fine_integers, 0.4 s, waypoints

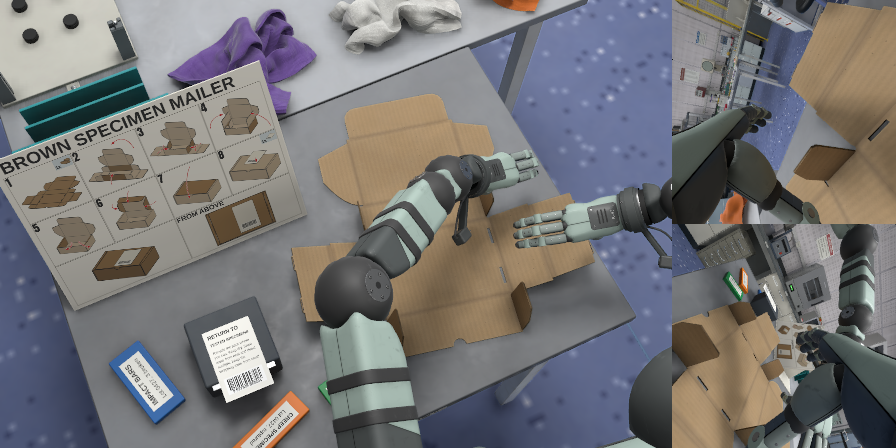R 453 -150 139, 29 36 -89, -2 93 37, 81, tips 13 -31 90, 18 109 90, 3 107 93, -12 104 92. L 587 -111 82, 31 -7 -95, -2 100 -8, 81, tips 12 31 89, 18 -111 90, 3 -111 91, -11 -111 88. Base. Camera 78 274 1287, 39 -9 -92, -27 -96 -2
45287,-15026,13924,492,27948,5395,8060,1252,-3063,9037,1756,10939,8977,346,10695,9288,-1198,10425,9190,58731,-11054,8219,-507,28230,-1071,8060,1227,3134,8878,1769,-11051,8979,337,-11061,9073,-1071,-11090,8768,0,0,0

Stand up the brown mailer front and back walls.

44138,-14233,13019,360,27427,4763,8060,1275,-1929,9879,1758,9918,9809,343,9758,10079,-1083,9709,9879,58908,-7310,8903,-347,29044,-1361,8060,1231,2103,9715,1766,-9874,9845,338,-10029,9913,-1069,-10056,9607,1,1,-2
